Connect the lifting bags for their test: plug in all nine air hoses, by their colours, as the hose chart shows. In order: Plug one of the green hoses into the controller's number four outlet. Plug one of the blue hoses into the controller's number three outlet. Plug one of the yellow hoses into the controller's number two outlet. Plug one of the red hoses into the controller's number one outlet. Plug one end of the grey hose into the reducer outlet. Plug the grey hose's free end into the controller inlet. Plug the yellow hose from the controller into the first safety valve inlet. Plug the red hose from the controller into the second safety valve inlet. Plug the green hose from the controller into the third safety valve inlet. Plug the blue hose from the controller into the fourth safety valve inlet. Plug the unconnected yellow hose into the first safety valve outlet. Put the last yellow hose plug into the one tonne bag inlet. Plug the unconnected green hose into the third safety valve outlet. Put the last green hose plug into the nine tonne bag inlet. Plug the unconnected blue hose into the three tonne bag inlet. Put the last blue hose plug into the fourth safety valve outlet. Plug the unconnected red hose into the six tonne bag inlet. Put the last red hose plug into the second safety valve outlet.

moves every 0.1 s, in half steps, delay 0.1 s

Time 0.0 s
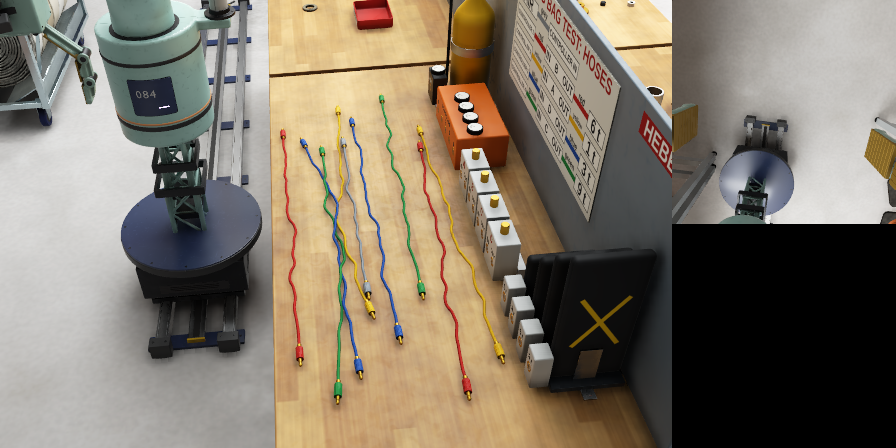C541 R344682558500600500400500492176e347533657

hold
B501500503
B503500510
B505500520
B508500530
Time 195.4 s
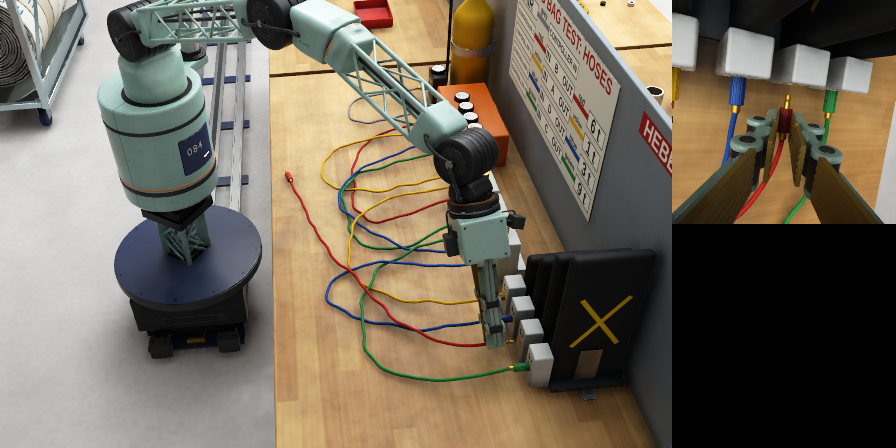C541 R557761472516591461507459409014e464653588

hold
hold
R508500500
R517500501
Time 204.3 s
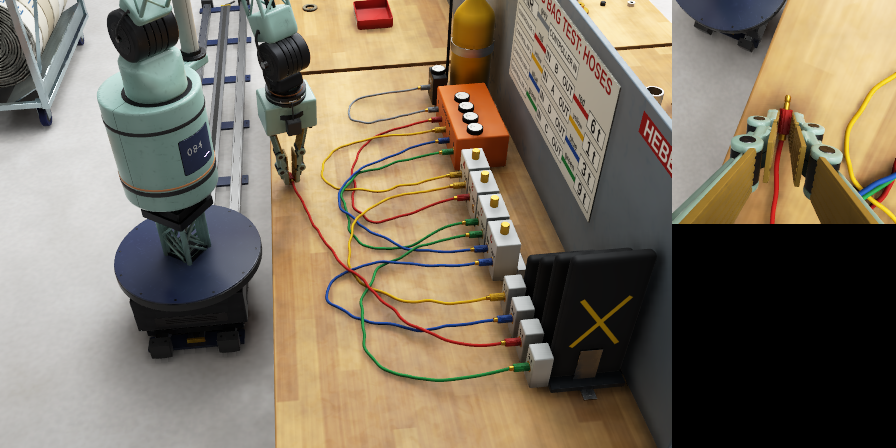C541 R456763608495599513595500532013e422574634

R549454477502534501500
R564472470502536501500
R571490464502536499500
R571498464499536498500
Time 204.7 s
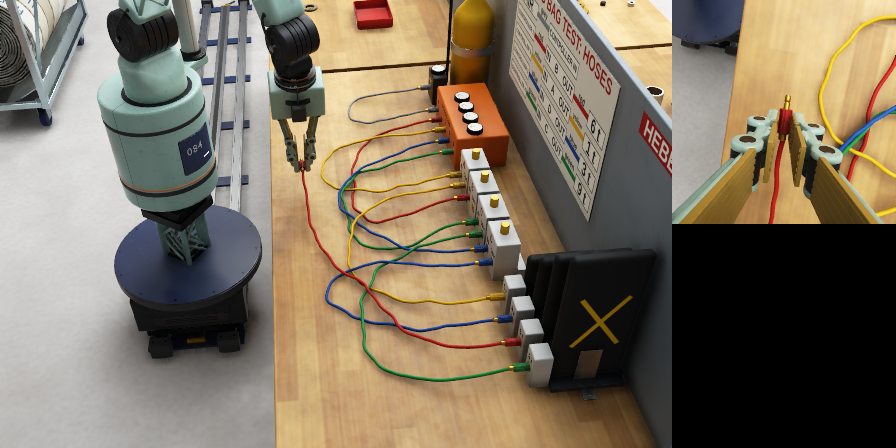C541 R465753604498599514600501509013e420571638

R572502463499538496500
R573502465499538496500
R573502465497536497500
R573502465497536497500
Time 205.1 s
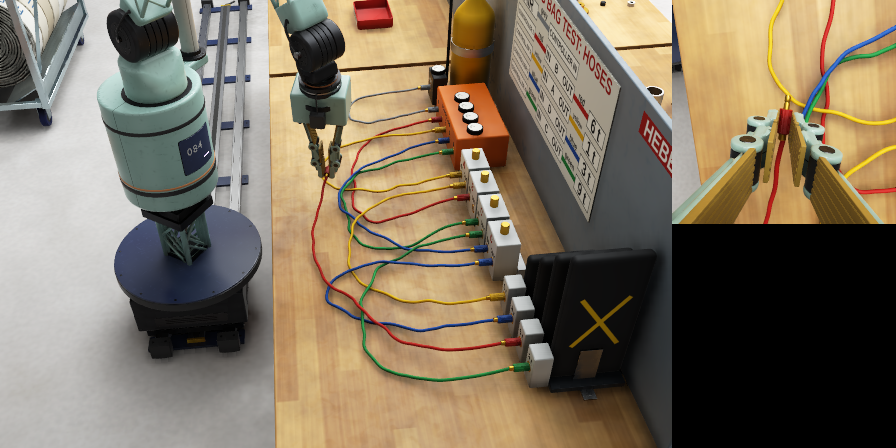C541 R480753596501599515598502480013e427576633

R571502464497538497500
R571502464499538496500
R573504465499538496500
R574504463497538497500
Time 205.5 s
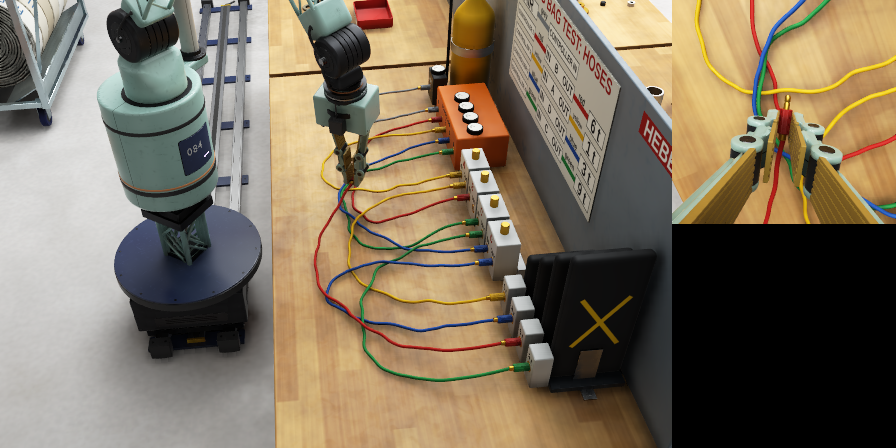C541 R496753588504599513589502454013e433582630

R572502463497536497500
R571502466496536495500
R571502466496538495500
R572502463497538497500
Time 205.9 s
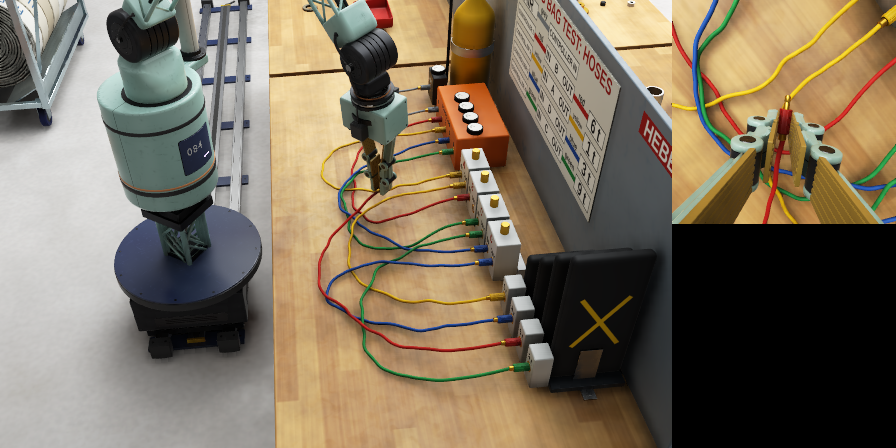C541 R511754580508599511572502431013e440588627

R572502463499538496500
R574506467499538496500
R573508472497536497500
R576512475497536497500
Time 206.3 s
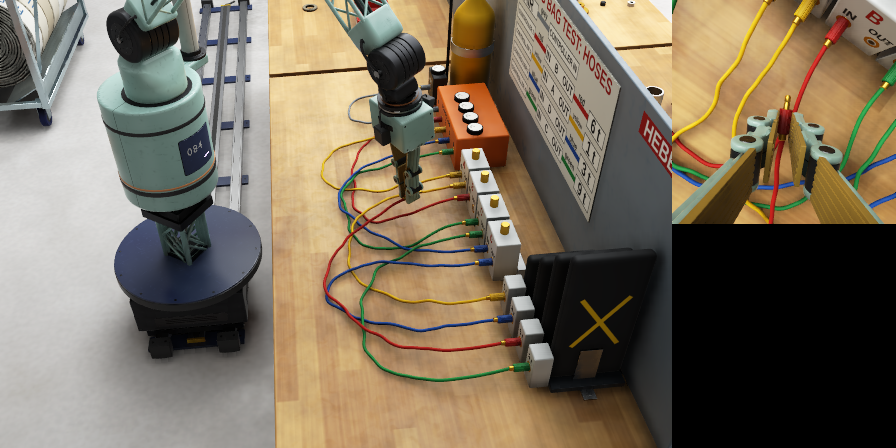C541 R527754572510599508549502413013e448595624

R574518482497538497500
R572522489497536497500
R558522497497532497500
R540518502497528497500
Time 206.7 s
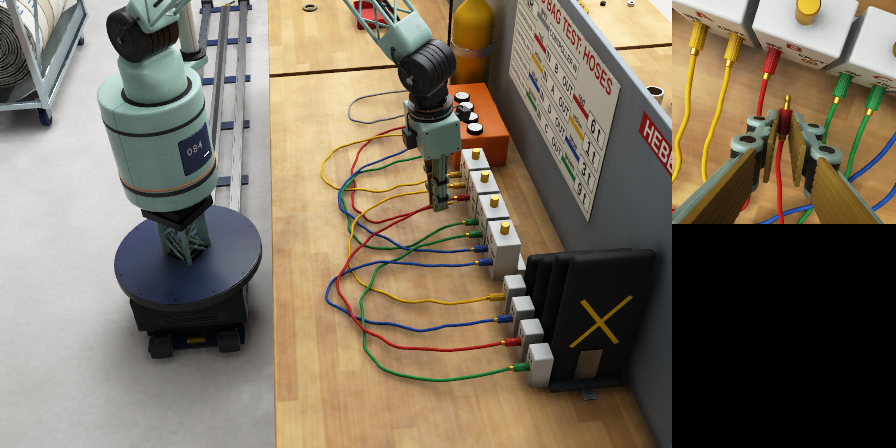C541 R543757568511599505524502403013e457604622

R524510503496518495500
R513506502499510496500
hold
R500502500500502500500
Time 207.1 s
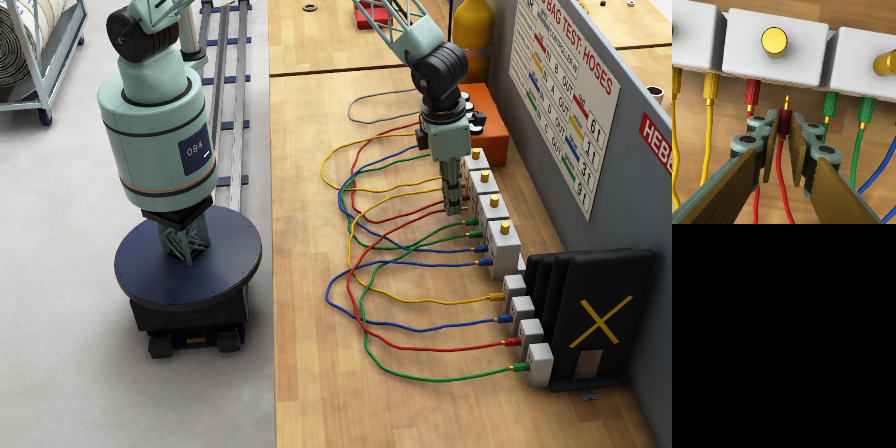C541 R549760568513599501509500400013e461607623

hold
hold
R509500501
R515500502
